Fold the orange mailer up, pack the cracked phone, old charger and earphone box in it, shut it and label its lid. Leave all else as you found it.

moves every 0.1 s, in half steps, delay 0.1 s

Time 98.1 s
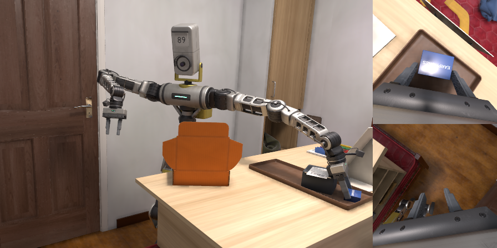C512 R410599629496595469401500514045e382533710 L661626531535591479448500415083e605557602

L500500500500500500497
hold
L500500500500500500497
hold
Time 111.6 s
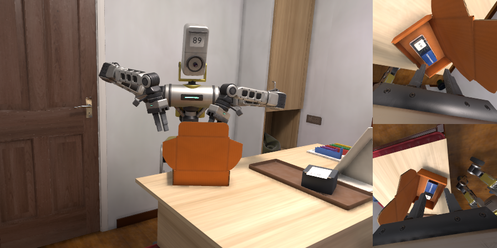C512 R479577571529596495457517589045e411522623 L529580572457588479453458422044e612548622

R516482438533564490500 L553428485553450549500
R509492428525550493500 L548426470556456547500
R506498425515534495500 L542428453555464544500
R503504437507516497500 L531444436543474533500e471488474
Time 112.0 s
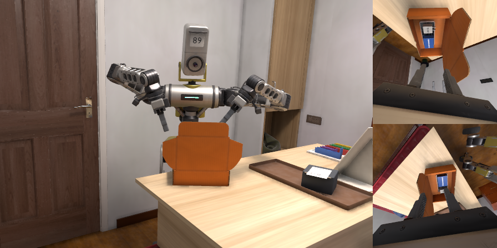C512 R481574558533594502492501600045e420523617 L539566567436576492491482402044e616549626

R502504455502506499500e539510478 L520462427529484522500
R500502476e522500490 L510482439514492511500
L504498455504496505500
L502504475
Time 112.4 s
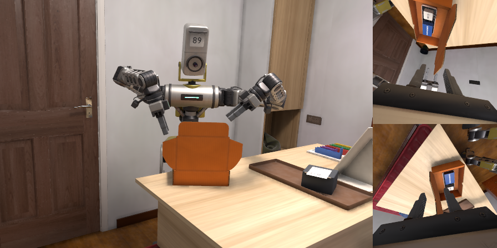C512 R482575550534594502497499600045e428525612 L543559553425567499503501400044e607546618

hold
hold
R500500500
L496506500500500500497
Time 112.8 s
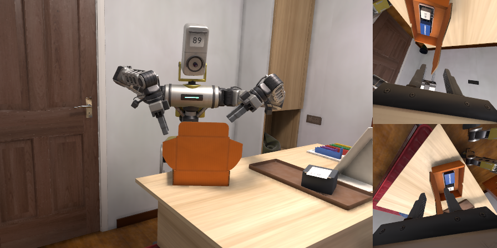C512 R481575550534594502497499600045e428525612 L543560552425567498503501400044e606546617

L472526497
L446548496
L433560497502500499500
L437556497502500499460
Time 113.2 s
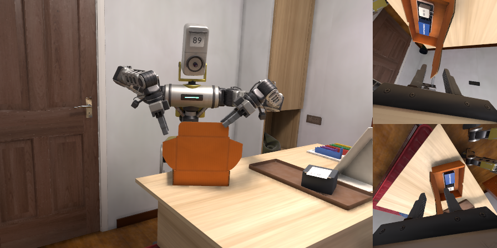C512 R481575550534594502497499600045e428525612 L535567551425567499503501400041e604549616

L462534497
hold
hold
L498508501499500498500
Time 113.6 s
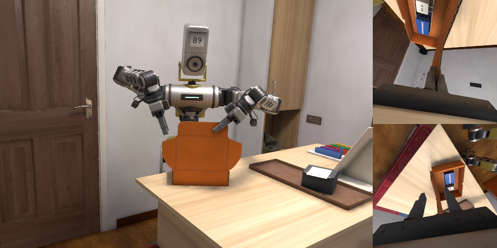C512 R482575550534594502497499600045e428525612 L528572551426567499503501400002e601552614

L499508503488500499500
L498510505475500498500
L499514507455500498500
L500516509437500497500
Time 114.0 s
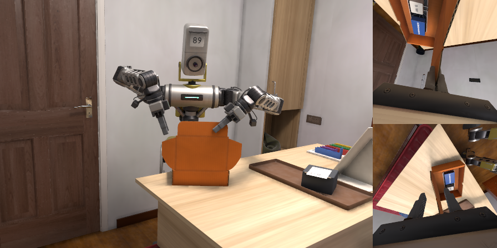C512 R481575550534594502497499600045e428525612 L528572552426566486503482402002e607553618

L500520511424500497500
L500522509417500496500
L500524509417500496500
L501524508420502497500
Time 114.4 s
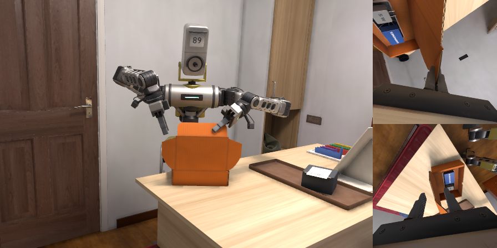C512 R481575550534594502497499600045e428525612 L528573554428551453503435424002e618557627

L499524507427502498500
L499522507431502498500e513572538
L498522505433504497500e498594536
L497520503436504498500
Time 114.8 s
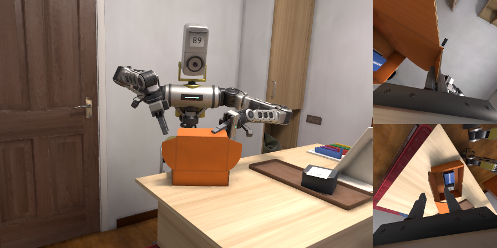C512 R481575550534594502497499600045e428525612 L528576555428515432501402478002e623574639

L499516503455502498500
L498510501482502499500
L498504496520502500500
L500496496554500502520e515422469
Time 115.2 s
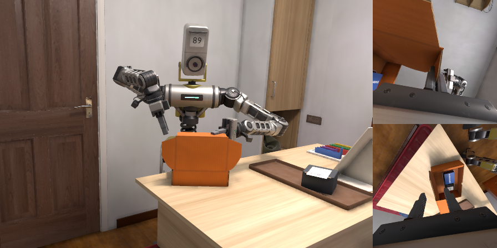C512 R481575550534594502497499600045e428525612 L528577556428502431500400497002e621584642

L504494494571498501500
L504488494573498502500
L509484496569500502518
L512482503560500502500
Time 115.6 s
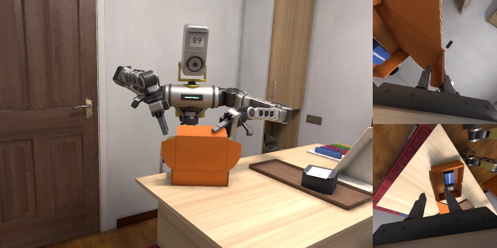C512 R481575550534594502497499600045e428525612 L529575555428538442502418443040e622563634

L518478512545500502500
L525476517525500502500
L540476517516500497503
R500500500 L560474517525496491500
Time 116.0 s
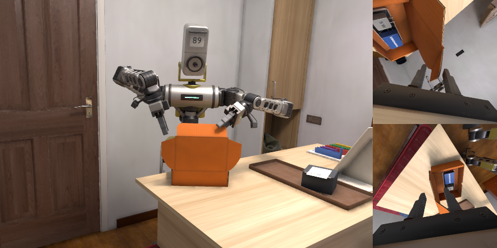C512 R481575550534594502497499600045e428525612 L535570558428551453502434425043e623558634

L577478510541492479500
L583490494558488468500
L570508480566484462500
L548530470569484458500
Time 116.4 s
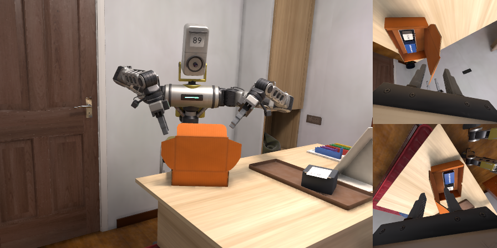C512 R481575550534594502497499600045e428525612 L550567558442575469499461408043e622552632

L526538469560486462500
L506534475543490470500
L499526483527492481500
L499512492511496491500
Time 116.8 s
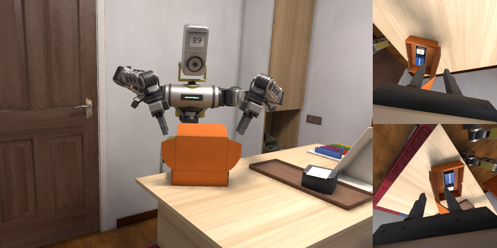C512 R481575550534594502497499600045e428525612 L554574552465594500503501400043e602543615

hold
hold
hold
hold
R505520498498500501500 L490520498496500500500
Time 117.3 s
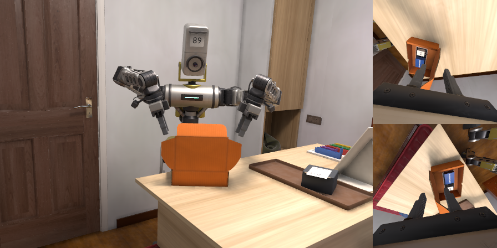C512 R481575550534594502497499600045e428525612 L554575552466594501503502400043e601543615

R511538495496500500495 L482540495494500501497
R514546496 L482548495
R512542497498500501460 L483542497498500501500
R508526499 L488526499498500501460
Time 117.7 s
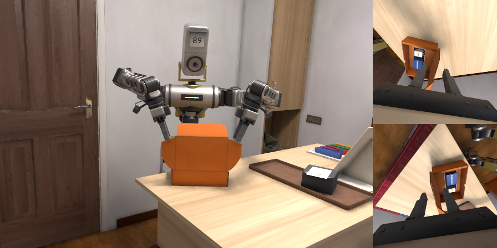C512 R483582549534594500497501600040e428528611 L551582551466594498503499400040e602546615

hold
R503506503502500499500
R503506501502502499500
R502506505502514499500 L502500504500488500500
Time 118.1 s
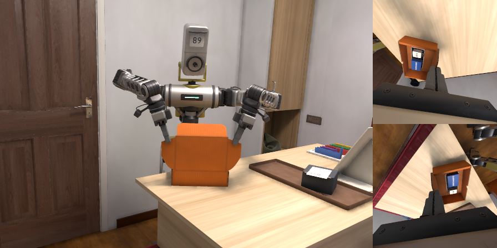C512 R484584549534594499497502600002e428529611 L549585551466594497503498400002e602548615

R503506507502528499500 L501500506502470499500
R503506512502550499500 L498500510502448499500
R507506515504570498500e483460525 L497500512504430500500
R510506517504584498500 L491500515504418500500e528484523
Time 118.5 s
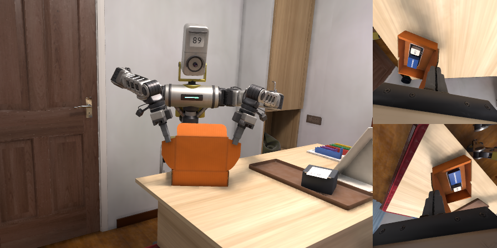C512 R484584550533594490526501597002e424523615 L549585553467594488531499405002e608548619

R513506518502592499500 L489500516502410499500
R515506519500594500500 L485500515500406500500
R517506519499592498500 L482502514498406501500
R517508519497590497500 L481502515495410502500
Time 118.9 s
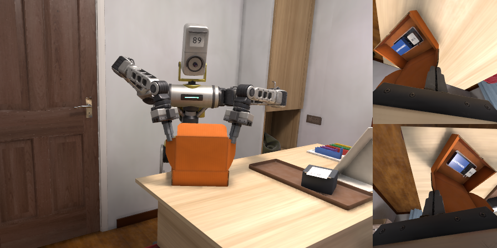C512 R487584554523593472575501566002e427513619 L547585556479593472578499438002e610545621

R517510519491586495500 L481504517491416504500
R513512520485576496500e587448529 L481506517485426507500
R511514519480562494500e569466522 L484510518479438507500
R505518522473540493500e554474524 L489514520472460506500
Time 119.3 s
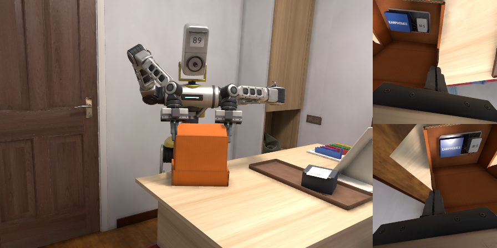C512 R491585558502589454600501505002e447498627 L543586560501589454600500501002e606542618

R501520526467520495500e546478523 L495518524467482504500
R497524528466510498500e534490511 L499522527465494500500
R496528526467504499500e513508490 L500524524465496500500
R495530524465502500500e493530466 L500526524464498498500
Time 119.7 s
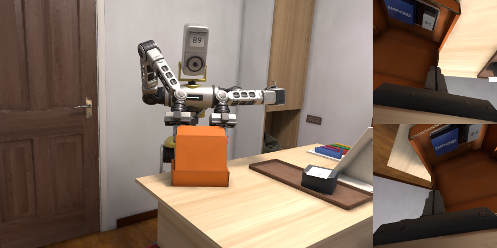C512 R491588563497576435600496492002e454494630 L542589565506576436599504513002e608544619

R495534524461500500500e485554443 L502532523462502497500
R496534521462498499500e491568436 L503532521462504497500
R498528516470496500500e500562447 L502528519470504496500e496520495
R497522512477496504500e503552462 L500522515479504496500e475464483
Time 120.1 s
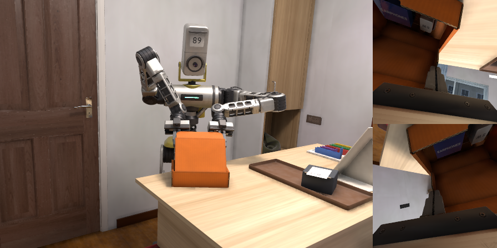C512 R491595569499551414600494495002e453508617 L542595571506551414599506510002e609551619

R498516510486496502500e499540472 L500516511486504498500e462430480
R500508504494498501500e493526484 L501508506493502499500e465436485
R500504500e492514493 L501504502e477462493
R500502500500502500500
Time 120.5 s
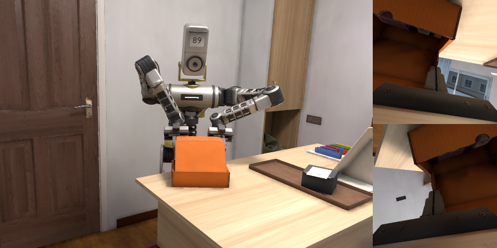C512 R491598571501542409600495498002e452514613 L542598572505542409600504507002e602539616

hold
hold
L502502499501500502514
hold
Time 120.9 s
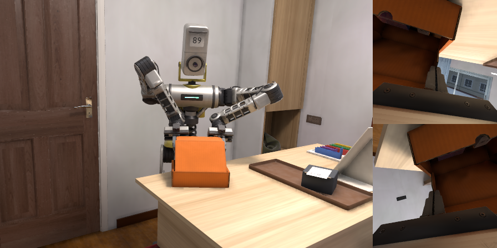C512 R491598571500542409600495498002e452514613 L542598572505542409600504507002e602539616

hold
hold
L499496507500500500500
L500488524500502496500
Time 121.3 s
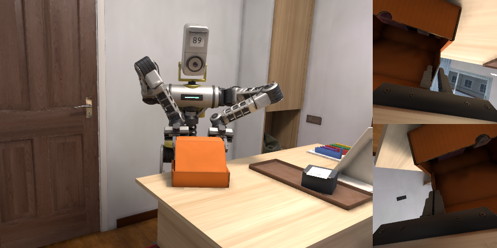C512 R491598571500542409600495498002e452514613 L542598572505542410600505507016e602539616

L505482535502504495500
L518488525505504498500
L536494508512504497509e541476538
L555492501523506492500e571472567
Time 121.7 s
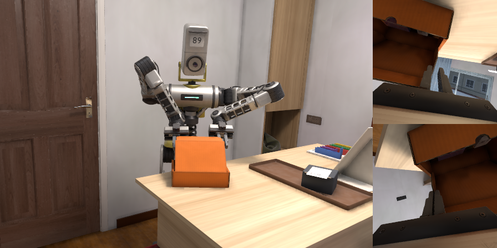C512 R491598571500542409600495498002e452514613 L545595578503545411600502505016e608536621

L563476503532512483527e584474590
L552454503536526468500e566456593
L527438501542538457514e530434572
L491442500547548453500e485424531
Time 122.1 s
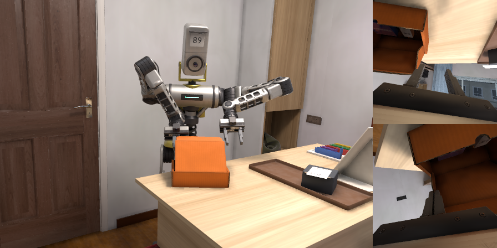C512 R491598571500542409600495498002e452514613 L557588578502564423598484490064e621526639

L459456496550554456500
L429476492552558459500
L408492491553562466500
L399504490553566472500
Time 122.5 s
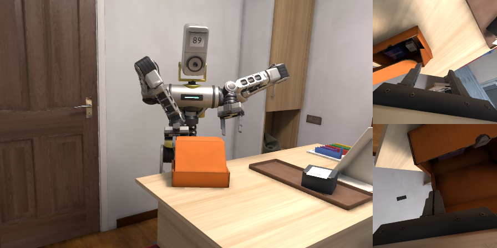C512 R491598571500542409600495498002e452514613 L548580577501585447580468450065e611515635

L402508491549570478500
L406514496545574484500
L416520498539572489500
L433528497530560493500
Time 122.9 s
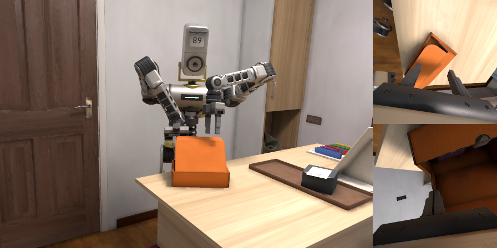C512 R491598571500542409600495498002e453514613 L525582576499599486531487406065e586518616

R499502498502500499514 L453532497521546497500
L475528498513526499500
R500498504500500500500 L490522498504510500500
R498488525500496504500e485500500
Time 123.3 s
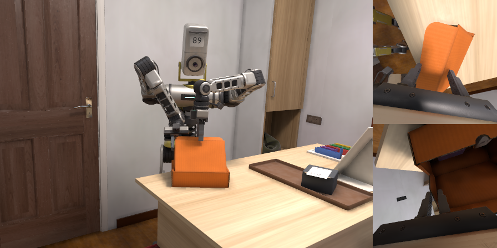C512 R491598571500543410600495498016e452514613 L516587576500600500504500400065e578524612

R492480536501494506500e466500502 L500508500
R478486525505498502500e442502502 L501512502
R461496500514500496496e410508510 L502518504
R441500476525504487500e356518525 L502524505
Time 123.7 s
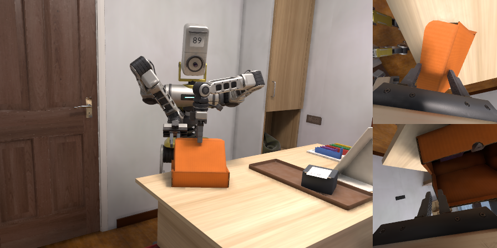C512 R489596577501544410600498500016e446515613 L515588576499600501502501400065e578525611

R436502454536508473491e325540545 L501524508
R451508430543512454500e337570551 L502514504
R473510411547520439484e387578537
R499512409552530431500
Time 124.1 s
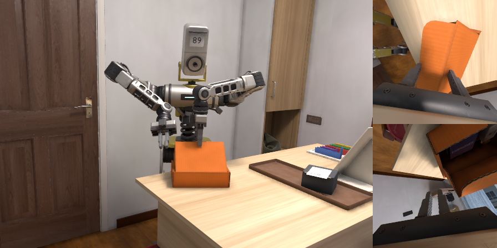C512 R476597565510567426596474489000e408527623 L516592577500600500503500400066e579526611

R528514415557536431500e501542482 L502502499
R550518425558542434500e534546458
R562524437563546441500e553554448
R571528448569548447500
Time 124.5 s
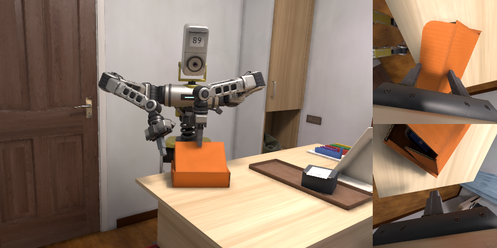C512 R482600547531582453564445447000e413537615 L516592577500600500503500400066e579526611

R578532463572550455500
R585534479573550463500
R591536492572546470500
R589544498560538478500
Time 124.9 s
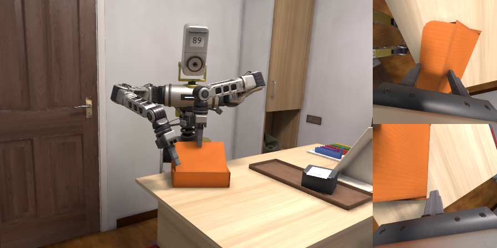C512 R500607540547587485522472407000e435550605 L516592577500600500503500400066e579526611

R577550501546528486500
R554544502527518492500
R532532499510508498500
R512516497
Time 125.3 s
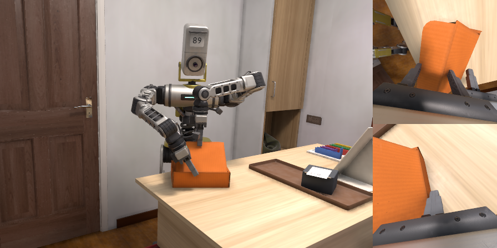C512 R514616540554584502503500400000e453559603 L516592577499600500503500400066e579526611

R504506498
hold
hold
R501500508500496500500 L500504496500494500500
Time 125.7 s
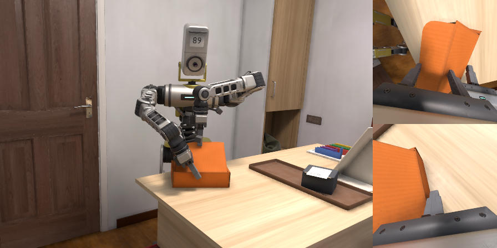C512 R515618540554584502503500400000e454560603 L516592577500600500503500400066e579526611

R505500515500490500500 L498506490499490498500
R505500511 L496510491493492499500
R502500504 L497512493487498499500e500490504
L499514492480500500500e503484507
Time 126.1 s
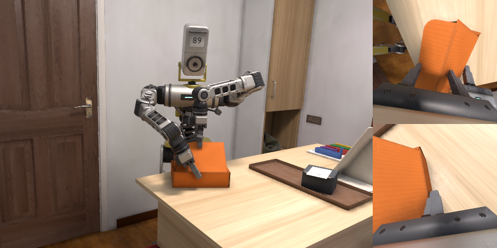C512 R516618542554584504507500400000e453559603 L515594576500600497508497400066e578526611

L500518491475500498500
R501500502 L501518488472500497500
L501516488472500497500
L502516486473500499500
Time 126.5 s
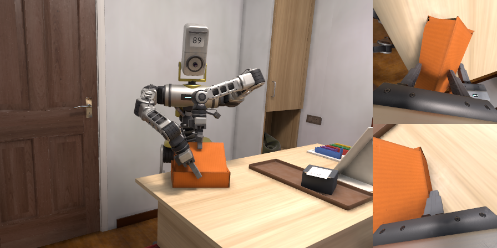C512 R516618542554584504507500400000e453559603 L515597574502597477507477403066e578522612

L502518486475500498500
L501520488481500497500
L501526493488500499500
L502530495
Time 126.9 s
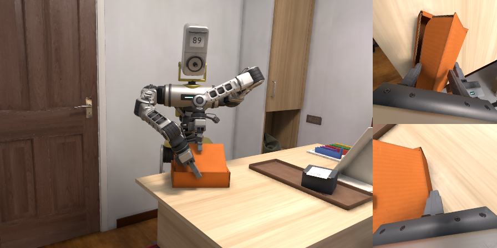C512 R516618542554584504507500400000e453559603 L515601572502593464507464407066e577521613

L502534499
L500534500
L500534500506500499500
L502528499516500502500
